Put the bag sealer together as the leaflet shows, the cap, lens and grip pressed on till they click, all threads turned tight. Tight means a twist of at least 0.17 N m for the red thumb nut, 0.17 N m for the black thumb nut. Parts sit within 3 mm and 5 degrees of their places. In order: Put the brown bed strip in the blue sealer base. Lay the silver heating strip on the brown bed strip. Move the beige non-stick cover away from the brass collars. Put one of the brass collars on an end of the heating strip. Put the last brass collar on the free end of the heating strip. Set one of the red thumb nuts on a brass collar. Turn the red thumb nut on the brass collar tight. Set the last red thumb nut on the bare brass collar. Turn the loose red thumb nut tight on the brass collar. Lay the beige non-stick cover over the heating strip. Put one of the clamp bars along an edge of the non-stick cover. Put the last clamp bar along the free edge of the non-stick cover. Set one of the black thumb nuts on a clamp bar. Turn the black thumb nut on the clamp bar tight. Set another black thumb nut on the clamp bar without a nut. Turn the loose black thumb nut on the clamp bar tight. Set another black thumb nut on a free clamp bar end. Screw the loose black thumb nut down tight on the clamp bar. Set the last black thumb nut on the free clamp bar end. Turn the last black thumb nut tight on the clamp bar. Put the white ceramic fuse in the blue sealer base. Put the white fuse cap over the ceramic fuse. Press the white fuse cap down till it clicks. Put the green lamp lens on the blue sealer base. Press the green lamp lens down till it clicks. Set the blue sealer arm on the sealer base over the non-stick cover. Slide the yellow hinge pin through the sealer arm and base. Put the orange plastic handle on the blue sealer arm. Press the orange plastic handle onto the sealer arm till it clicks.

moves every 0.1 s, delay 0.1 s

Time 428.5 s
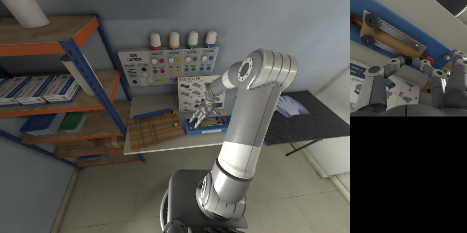C552 R556682390500600500407500464017t500479675i530605671m500519677r470607671e555542321

R501501500500552500500i500491504r500499500
R501500501500552500500i500494503r500498501
R501500501500551499500i500495502r500496502e479500503
R501501500500551499500
R501500500501552500500
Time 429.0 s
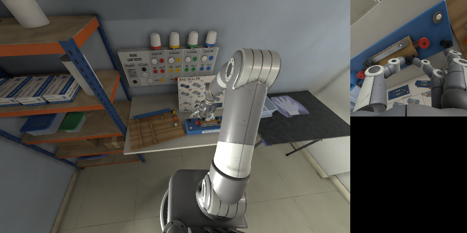C552 R556682390500600500419501559017t500479675i530595676m500519677r470601674e545542322

R501500500501552500500r500497501
R501501500500551500500
R501501500500551500500r500497501
R501500500500552500500r500497501
R501500500500552500500
